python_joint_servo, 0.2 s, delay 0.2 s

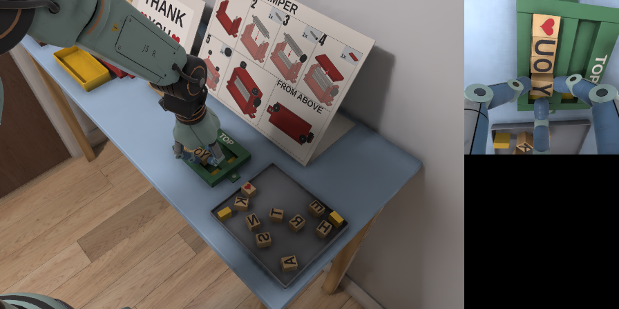R joints -12 20 115 -6 28 42, 441 93 46, 14 1 -99, 90 -42 12, 24, tips 0 -21 146, 19 12 146, -13 8 144. Torso joints 250. Base. Camera 158 -330 687, 40 47 -79, 74 -67 -3
arm.servo_j([-0.210, 0.350, 2.010, -0.112, 0.494, 0.733])
arm.gripper.move(0.024)
arm.move_thumb(0.000, -0.021, 0.146)
arm.move_index(0.019, 0.012, 0.146)
arm.move_middle(-0.013, 0.008, 0.144)
torso.move(0.250)
base.move(0.000, 0.000, 0.000)

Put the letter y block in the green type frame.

arm.servo_j([-0.198, 0.389, 1.956, -0.053, 0.570, 0.672])
arm.gripper.move(0.009)
arm.move_thumb(0.000, -0.019, 0.144)
arm.move_index(0.016, 0.008, 0.145)
